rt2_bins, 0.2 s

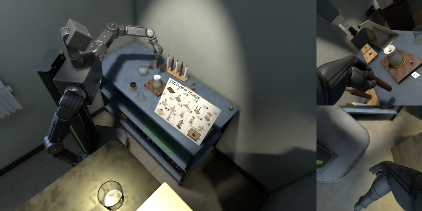R -49 -298 439, -62 8 -78, 78 0 -62, 81, tips 13 -10 103, 18 89 104, 3 90 105, -11 90 102, -24 88 86. L 465 502 971, 8 -7 -99, -74 66 -11, 13, tips 13 -26 104, 20 -52 105, 5 -52 105, -8 -34 48, -18 -34 43. Base. Camera 558 -795 1952, -3 63 -78, 99 10 4

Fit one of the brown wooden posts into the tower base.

0 128 128 128 128 128 128 0 128 128 128 128 128 128 128 128 128 128 128 128 128 128 128 147 105 124 128 129 101 255 128 128 128 128 128 128 128 128 128 128 128 128 128 128 128 128 128 128
